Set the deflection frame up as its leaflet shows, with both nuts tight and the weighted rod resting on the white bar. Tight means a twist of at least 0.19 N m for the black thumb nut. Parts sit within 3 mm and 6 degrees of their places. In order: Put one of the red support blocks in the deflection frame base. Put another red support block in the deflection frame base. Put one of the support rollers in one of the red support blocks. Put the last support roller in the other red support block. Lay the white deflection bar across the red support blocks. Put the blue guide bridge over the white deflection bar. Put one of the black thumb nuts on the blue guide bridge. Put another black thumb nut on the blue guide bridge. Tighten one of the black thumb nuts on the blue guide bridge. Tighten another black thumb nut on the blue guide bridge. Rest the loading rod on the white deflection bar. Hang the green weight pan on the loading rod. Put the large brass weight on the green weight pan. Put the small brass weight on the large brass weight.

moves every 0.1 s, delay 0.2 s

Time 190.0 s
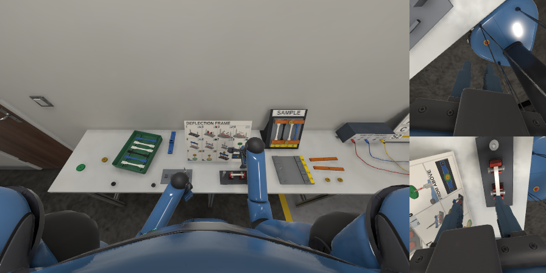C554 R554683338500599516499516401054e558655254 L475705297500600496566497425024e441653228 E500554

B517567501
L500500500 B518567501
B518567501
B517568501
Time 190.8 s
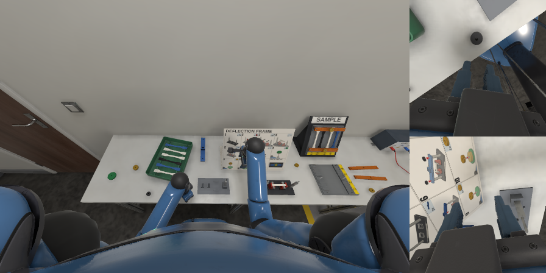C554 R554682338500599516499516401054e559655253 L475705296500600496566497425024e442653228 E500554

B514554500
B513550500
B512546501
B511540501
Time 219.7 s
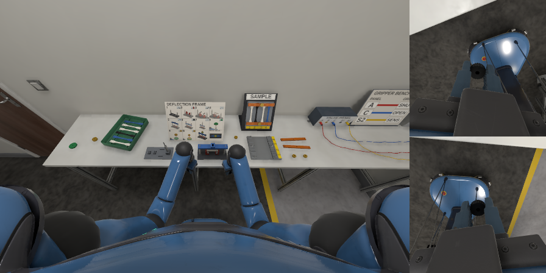C554 R537694336500600501597500525024e552654257 L481692338500600499586500449024e453653263 E500554

R497482547 L515484544
R498483547 L516485544
R498484546496500500500 L516486545
R498487545493500499500 L515489545
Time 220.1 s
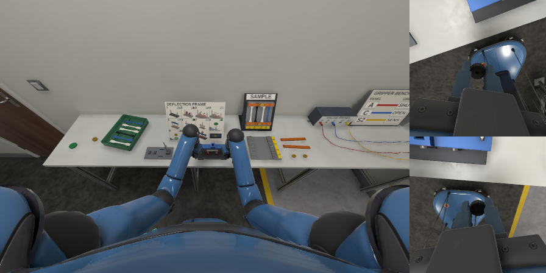C554 R536687355499600507597499525024e550650275 L487686355500600499586500449024e461646283 E500554

R498492542495500499500 L514495541
R498499535 L512501533
R498507522 L507508520
R499511509 L503512508
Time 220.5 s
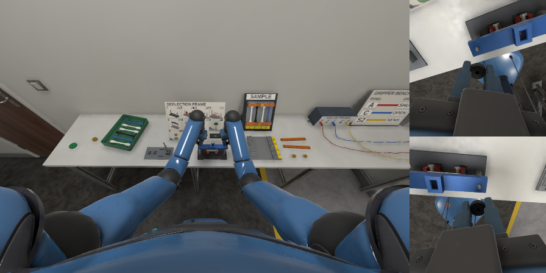C554 R535684374500600499597500525024e547640295 L494684374500600499586500449024e466635298 E500554

R500508501 L501508501
hold
hold
hold
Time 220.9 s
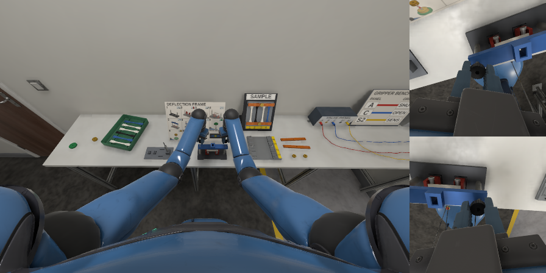C554 R535687376500600500597500525024e547638297 L495687376500600500586500449024e467634301 E500554

L500501500
L500502499
L499502497
L499502497
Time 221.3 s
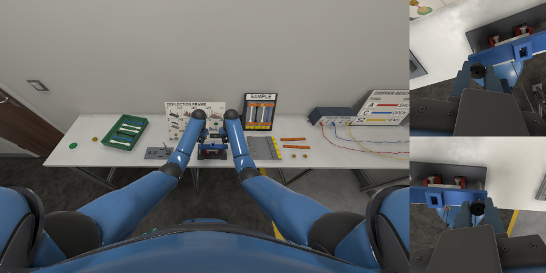C554 R535687375500600500597500525024e547638297 L495687375500600500586500449024e467634300 E500554

L498503497
L498503497
L499503498
L499503498
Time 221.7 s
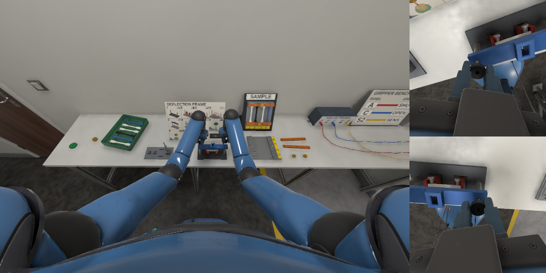C554 R535687376500600500597500525024e547639297 L494689374500600500586500449024e466635299 E500554

L499503497
L499504498
L500504499
L500504499
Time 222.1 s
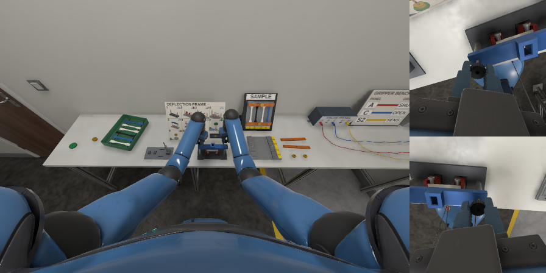C554 R535687376500600500597500525024e547639297 L493691373500600500586500449024e466636299 E500554

L500505500
L500505500
L500503500
L500503499
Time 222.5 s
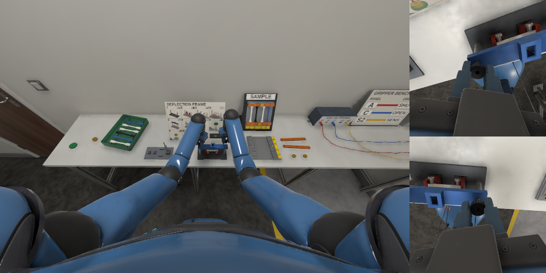C554 R535687376500600500597500525024e547639297 L493693373500600500586500449024e466636298 E500554

L500504499
L500504499
L500504499
hold
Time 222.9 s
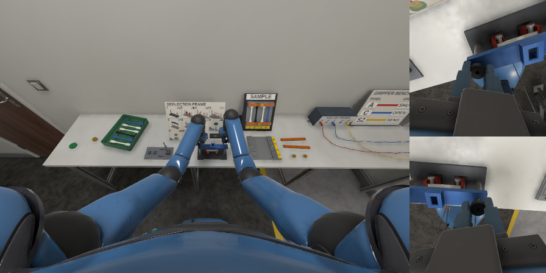C554 R535687375500600500597500525024e547639297 L493695373500600500586500449024e466636298 E500554

hold
R500500499
R500502498
R501503498500499500500
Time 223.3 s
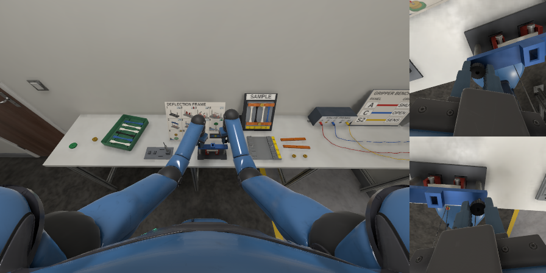C554 R535687375500600500597500525024e547639297 L494695374500600500586500449024e466636298 E500554

R501503497
R501503497
R501503497
R501503497
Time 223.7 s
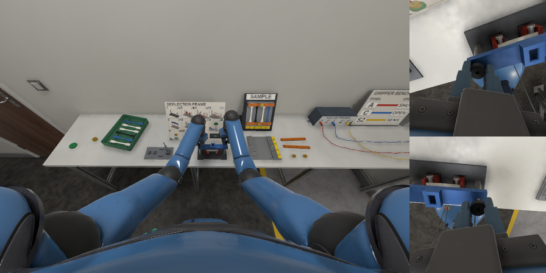C554 R536689374500600500597500526024e547639296 L494695374500600500586500449024e466636298 E500554

R500503497
R500503498
R500504499
R500505500
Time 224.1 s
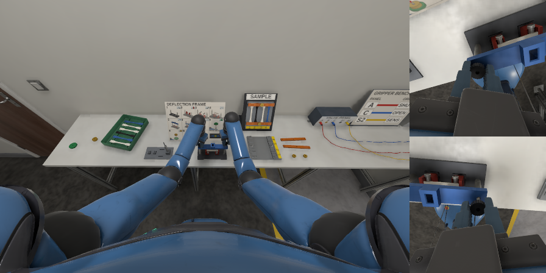C554 R536690373500600500597500526024e547640294 L493695374500600500586500449024e466636298 E500554

R500505500
R500504500
R500503500
R500503500
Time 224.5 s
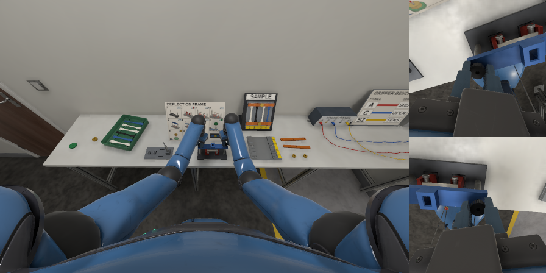C554 R536693373500600500597500526024e548640294 L493695374500600500586500449024e466636298 E500554

R500504500
R500504499
R500504499
R500503500
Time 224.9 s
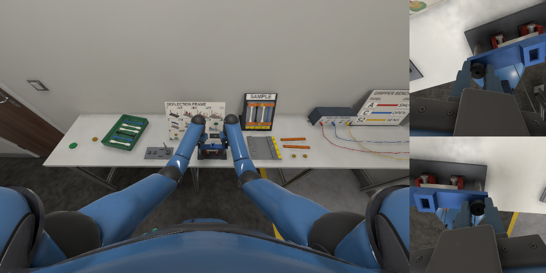C554 R536694373500600500597500526024e548640294 L493695374500600500586500449024e466636298 E500554

hold
hold
R500501500500523500500 L500501499500517500500
R500501500500547501500 L500501499500534500500
R500501500500554501500 L500501499499539500500
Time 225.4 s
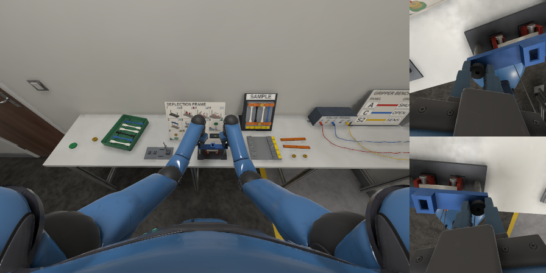C554 R536695373500600500598500521024e548640294 L493695374500600500584500446024e466636298 E500554

R499501500500554500500 L500501499499540500500
R499501500500555500500 L500501499500540500500
R499501500500555501500 L500501499500540500500
R499501500500555501500 L500501499500540500500
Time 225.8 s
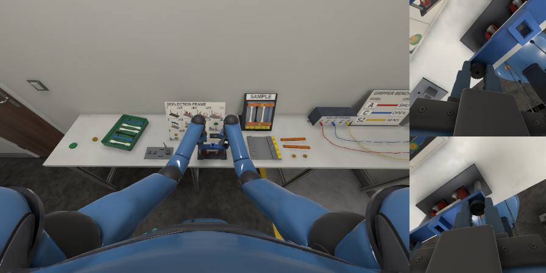C554 R536695373500600500576500434024e547640294 L493695374500600500532501405024e466636299 E500554

R499501500500555500500 L500501499500540500500
R499501500500555500500 L500501499500540500500
R499501500500555501500 L500501498500539500500
R499501500500555500500 L500501498500539500500
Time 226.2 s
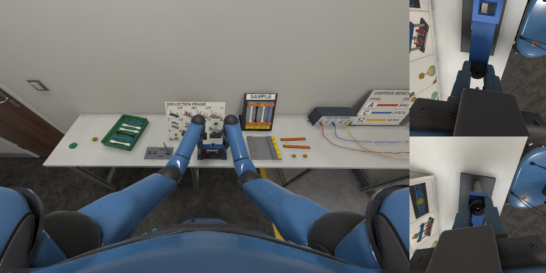C554 R536695373500600500502500400024e547640294 L493695374500600500471500404024e466636299 E500554

R499501500500555500500 L500501498500540500500
R499501500500554500500 L500501498500540500500
R499501500500551500512 L500501498499537500512
R499501500501535500500 L500501498499526500500
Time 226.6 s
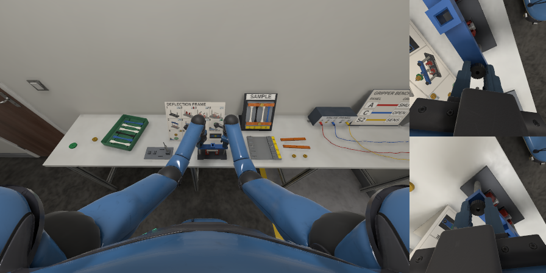C554 R536695373500600500434500424024e548640294 L493695374500600501427500432024e466636298 E500554

R499501500500513500500 L500501498500509500500
R499501500500484500500 L500500499500483500500
R500500500500460500500 L500499500500460500500
R500499500500450500500 L500499501500450500500
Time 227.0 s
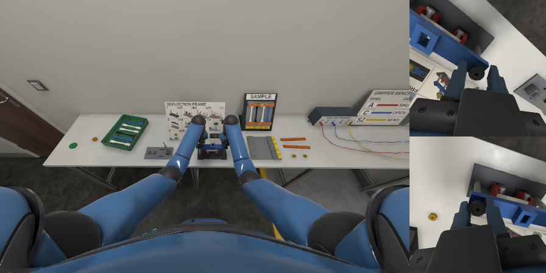C554 R536695373500600500416500446036e548640294 L493695373500600500415500447036e466636298 E500554

R500499500500448500500 L500500500500448500500
R500499500500449500500 L500500500500448500500
R500500500500449501500 L500500500500449500500
R500500500500448501500 L500499500500449500500
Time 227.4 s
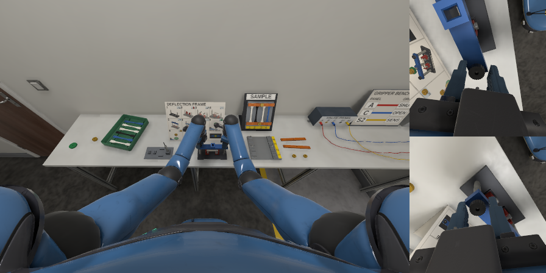C554 R536695373500600500468500405036e547640294 L493695373500600500468500405036e466636298 E500554

R500500500500448500500 L500499499500448500500
R500499500500449500500 L500500499500448500500
R500499500500449500500 L500500500500449500500
R500500499501449500500 L500500500499449500500
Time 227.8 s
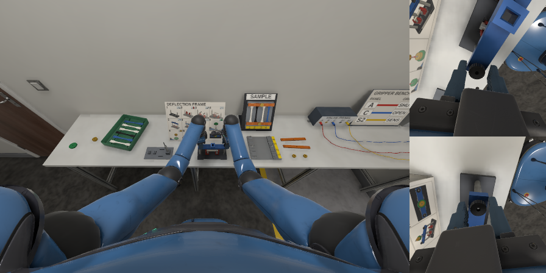C554 R536695373500600500554500416036e548640294 L493695373500600500555501416036e466636298 E500554

R500500499500448500500 L500499500499449500500
R500500500500448500500 L500499500500449500500
R500500500500449500500 L500500500500448500500
R500500499500449500500 L500500499500448500500
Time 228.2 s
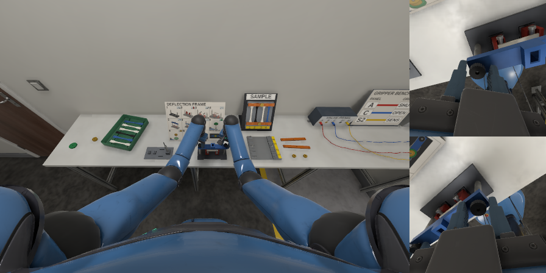C554 R536695373500600500598500480036e548640294 L494695373500600500598500480036e466636299 E500554

R500499500500448500500 L500500500500448500500
R500499500500448500500 L500500500500449500500
R500500500500449500500 L500499500500449500500
R500500500500449500500 L500500499500448500500
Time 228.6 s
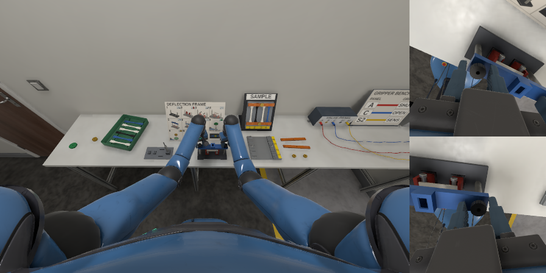C554 R536695373500600500583500556036e548640294 L494695374500600500583500556036e466636299 E500554

R500499500500448500500 L500500499500448500500
R500499499500448500500 L500500500500449500500
R500500499501449500500 L500499500500449500500
R500500500501449500500 L500499500500449500500
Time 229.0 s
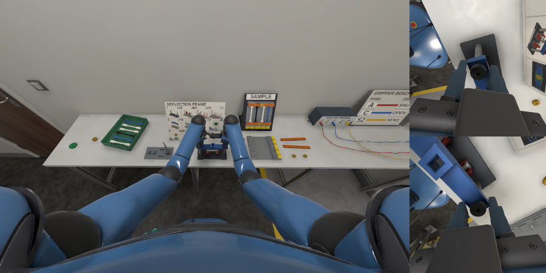C554 R536695373500600500527501596036e548640294 L493695373500600500527500596036e466636298 E500554

R500500500500448500500 L500500499500448500500
R500500500500448500500 L500500500500448500500
R500500500500452500464 L500500500500452500464
R500499500500468500500 L500499500500468500500
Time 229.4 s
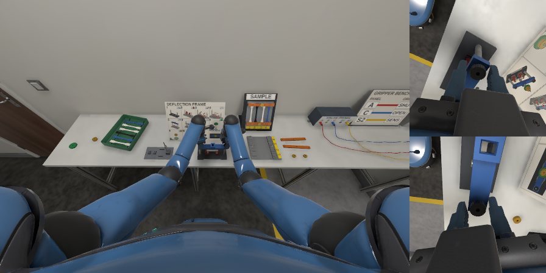C554 R536695373500600500450500587036e548640294 L493695373500600500450500587036e466636298 E500554

R500499500500489500500
R500500499500517500500 L500500500500517500500
R500500499500540500500 L500500500500541500500
R499500500500550500500 L500500499500550500500
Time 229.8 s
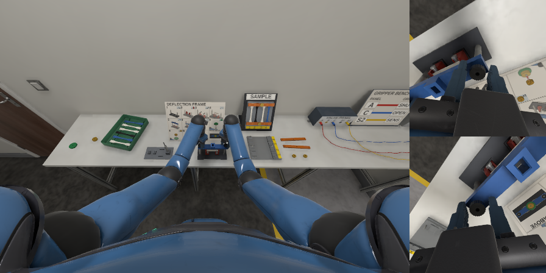C554 R536695373500600500429500571025e548640294 L493695374500600500429500571025e466636298 E500554

R499500500500552500500 L500500499500552500500
R499500500500552500500 L500500499500552500500
R499500500500552500500 L501500499500551500500
R500500500500552500500 L501500499500551500500
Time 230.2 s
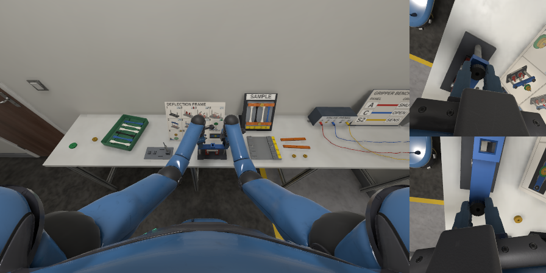C554 R536695373500600500489500599024e548640294 L493695374500600500490500600024e466636298 E500554

R499500500500552500500 L501500498500552500500
R499500500500552500500 L500500498500552500500
R499499500500551500500 L500500498500552499500
R499499500500551500500 L500500498499552499500
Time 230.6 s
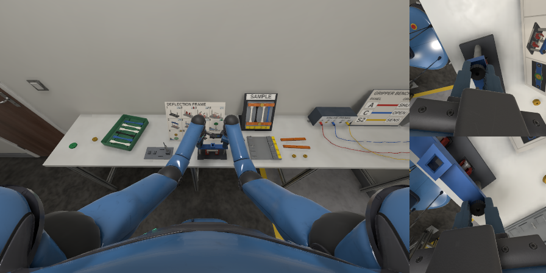C554 R536695373500600500564500577024e548640294 L493695374499600501564500577024e466636298 E500554

R500499500500551500500 L500500498499551500500
R500499500500552500500 L500500498500551500500
R500499500501552500500 L500499497500552500500
R500499500501551500500 L499499497500552500500
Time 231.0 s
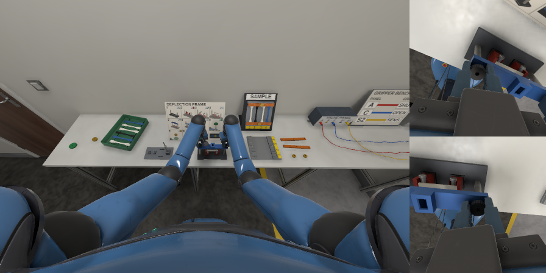C554 R536695373500600499600500508024e548640294 L493695374500600500600500508024e466636298 E500554

R500499500500551500500 L499499497500552500500
R500499500500552500500 L499499498500551500500
R500499500500552500500 L499499498499551501500
R500499500500552500500 L499499498500552501500
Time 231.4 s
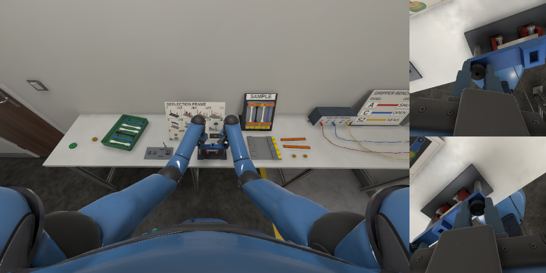C554 R536695373500600500569500427024e548640294 L494695374501600501568500427024e466636298 E500554

R500499500500552499500 L499499498500552500500
R500499500500552499500 L498499498500551500500
R500499500500551500500 L498499498500551500500
R500499500500551500500 L498499499500552500500
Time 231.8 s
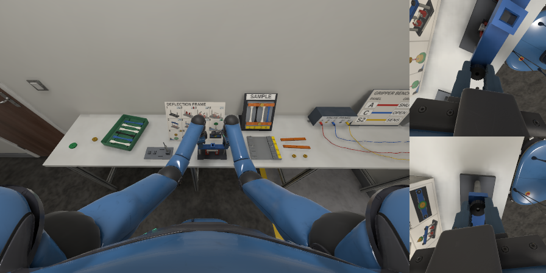C554 R536695373500600500496500400024e547640294 L494695373500600500496500400024e466636298 E500554

R500499500500552500500 L498499499500552500500
R500499500500552500500 L498499499501551500500
R500499500500548500512 L499499499501548500512
R500499500500532500500 L499499499500532500500
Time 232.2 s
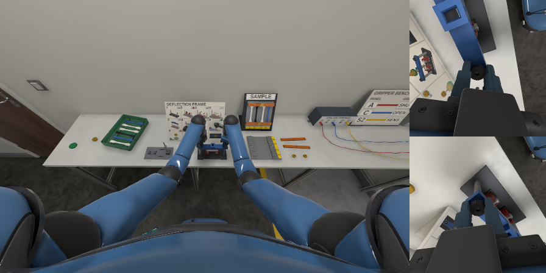C554 R536695373500600500433500426024e547640294 L494695373500600500432500426024e466636298 E500554

R500499500500515500500 L499499499500515500500
R500499499500505500500
L500500500500501500500
hold
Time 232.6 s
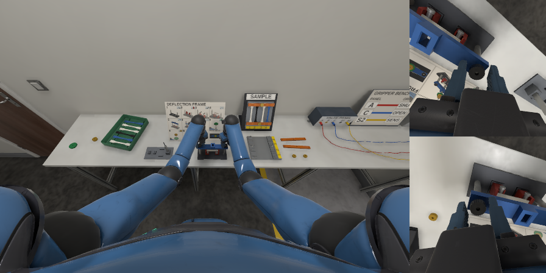C554 R536695373500600500409500460036e548640294 L493695373500600500409500460036e466636298 E500554

hold
hold
hold
hold
hold
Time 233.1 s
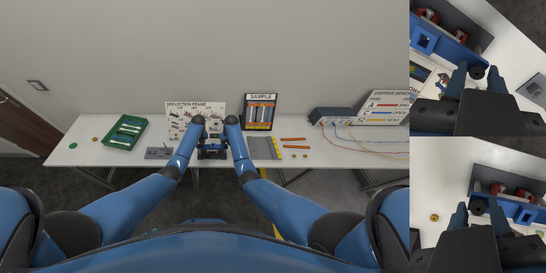C554 R536695373500600500409500459036e548641294 L494695373500600500408500460036e466636299 E500554

R499499499
hold
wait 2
R500500500500478500500 L500500500500478500500
R500500500500456500500 L500499500500456500500
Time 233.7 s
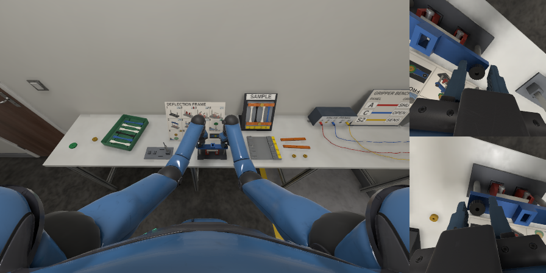C554 R536695373500600500409500459036e548641294 L493695373500600500408500460036e466636298 E500554

R500500500500450500500 L500499499500449500500
R500499500500449500500 L500500499500449500500
R500499500500448500500 L500500500500449501500
R500499500500448500500 L500499500500448501500
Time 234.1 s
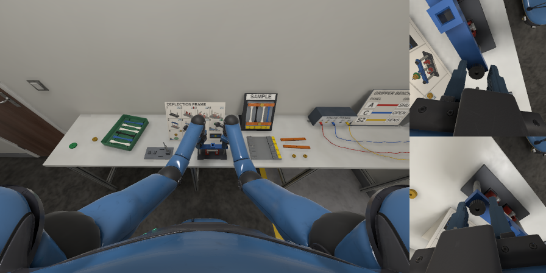C554 R536695373500600500468500405036e548640294 L493695373500600500468500405036e466636298 E500554

R500500499500449500500 L500499500500448500500
R500500499500449500500 L500500500500448500500
R500500500500448500500 L500499500500449500500
R500499500500448500500 L500499500500449500500
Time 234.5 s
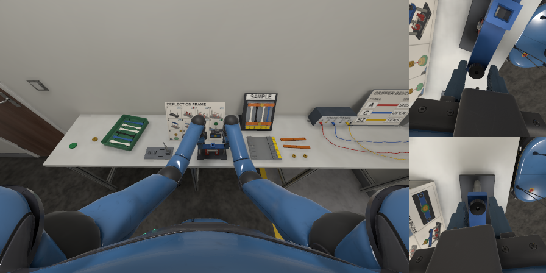C554 R536695373500600500536500407036e548641294 L493695373500600500537500407036e466636298 E500554

R500499500500449500500 L500500499500448500500
R500500500500449500500 L500500500500448500500
R500500499500448500500 L500499500500449499500
R500500499500448500500 L500499500500449499500
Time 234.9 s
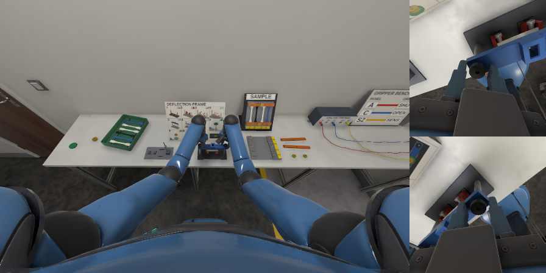C554 R536695373500600500592500461036e548640294 L494695373499600500592501461036e466636298 E500554

R500500500500449500500 L499500499499449500500
R500500500500449500500 L500500500499449500500
R500499500500449500500 L500499500500448500500
R500499500500449500500 L500499499500448500500
